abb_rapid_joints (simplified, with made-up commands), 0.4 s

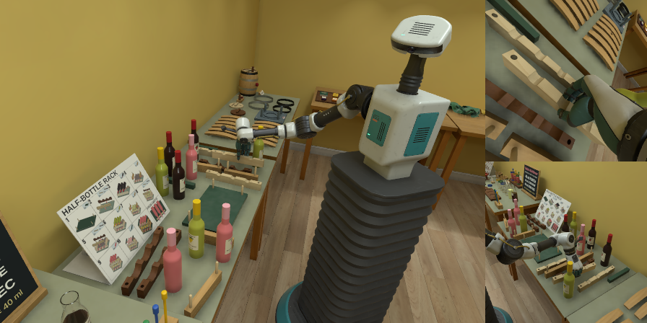R joints 9 47 62 22 -85 103, 311 -666 73, 10 18 -98, -49 -85 -20, 19, tips 16 31 124, 21 66 125, 4 63 126, -13 60 121, -28 62 109. Torso joints 441. Base. Camera 893 770 902, -34 -81 -48, -93 35 7
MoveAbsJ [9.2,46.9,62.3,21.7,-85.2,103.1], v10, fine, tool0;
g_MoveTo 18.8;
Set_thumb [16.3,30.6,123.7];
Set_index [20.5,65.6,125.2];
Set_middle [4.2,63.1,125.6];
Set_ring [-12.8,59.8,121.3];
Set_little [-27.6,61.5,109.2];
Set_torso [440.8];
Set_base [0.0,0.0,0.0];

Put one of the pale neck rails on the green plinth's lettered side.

MoveAbsJ [8.7,47.5,63.4,22.5,-85.9,103.3], v20, fine, tool0;
g_MoveTo 3.9;
Set_thumb [15.3,54.6,114.7];
Set_index [20.0,51.7,121.0];
Set_middle [3.8,54.9,122.5];
Set_ring [-12.5,56.2,120.0];
Set_little [-27.5,62.3,109.2];
